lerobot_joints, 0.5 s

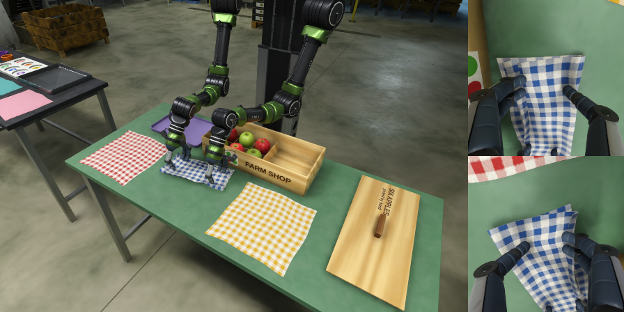R joints -13 18 88 -11 -68 -163, 629 -113 17, 0 0 -100, -100 5 0, 50, tips 0 -34 145, 12 33 146, -12 33 146. L joints -19 17 89 -15 -69 -157, 613 69 18, 1 0 -100, 100 6 0, 57, tips 0 35 145, 12 -38 146, -12 -39 146. Torso joints 637. Base. Camera 1244 546 772, -65 -41 -64, -53 85 0
{"right_j1.pos": -13.2, "right_j2.pos": 17.8, "right_j3.pos": 88.2, "right_j4.pos": -11.0, "right_j5.pos": -67.5, "right_j6.pos": -163.3, "right_grip.pos": 39, "right_thumb_x.pos": 0.0, "right_thumb_y.pos": -34.0, "right_thumb_z.pos": 145.2, "right_index_x.pos": 11.5, "right_index_y.pos": 32.6, "right_index_z.pos": 145.9, "right_middle_x.pos": -11.5, "right_middle_y.pos": 33.0, "right_middle_z.pos": 146.0, "left_j1.pos": -18.7, "left_j2.pos": 17.0, "left_j3.pos": 89.4, "left_j4.pos": -15.1, "left_j5.pos": -68.8, "left_j6.pos": -156.8, "left_grip.pos": 45, "left_thumb_x.pos": 0.0, "left_thumb_y.pos": 35.2, "left_thumb_z.pos": 145.5, "left_index_x.pos": 11.5, "left_index_y.pos": -38.4, "left_index_z.pos": 146.4, "left_middle_x.pos": -11.5, "left_middle_y.pos": -39.1, "left_middle_z.pos": 146.4, "t1.pos": 637.5, "forward.pos": 0.0, "left.pos": 0.0, "turn_left.pos": 0.0}

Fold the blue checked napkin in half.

{"right_j1.pos": -13.4, "right_j2.pos": 16.5, "right_j3.pos": 89.8, "right_j4.pos": -11.2, "right_j5.pos": -68.0, "right_j6.pos": -163.2, "right_grip.pos": 60, "right_thumb_x.pos": 0.0, "right_thumb_y.pos": -47.0, "right_thumb_z.pos": 145.1, "right_index_x.pos": 11.5, "right_index_y.pos": 46.8, "right_index_z.pos": 146.7, "right_middle_x.pos": -11.5, "right_middle_y.pos": 46.3, "right_middle_z.pos": 147.0, "left_j1.pos": -19.2, "left_j2.pos": 15.8, "left_j3.pos": 91.0, "left_j4.pos": -15.4, "left_j5.pos": -69.2, "left_j6.pos": -156.5, "left_grip.pos": 60, "left_thumb_x.pos": 0.0, "left_thumb_y.pos": 45.3, "left_thumb_z.pos": 145.4, "left_index_x.pos": 11.5, "left_index_y.pos": -47.1, "left_index_z.pos": 146.4, "left_middle_x.pos": -11.5, "left_middle_y.pos": -47.4, "left_middle_z.pos": 146.5, "t1.pos": 637.2, "forward.pos": 0.0, "left.pos": -0.1, "turn_left.pos": 0.0}
